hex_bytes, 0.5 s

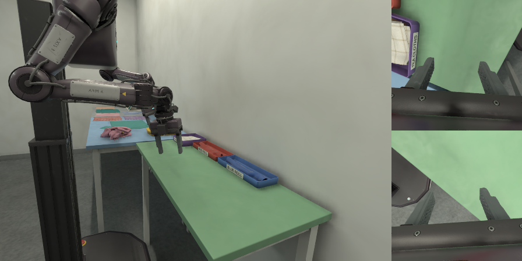R -90 238 741, 16 98 7, 95 -13 -27, 71. L -221 222 1157, 25 96 12, -78 27 -57, 70. Base. Camera 365, 1 21 98, 100 -3 0

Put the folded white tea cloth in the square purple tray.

8028038038008008005B48309317A48057F77D95DE800800800
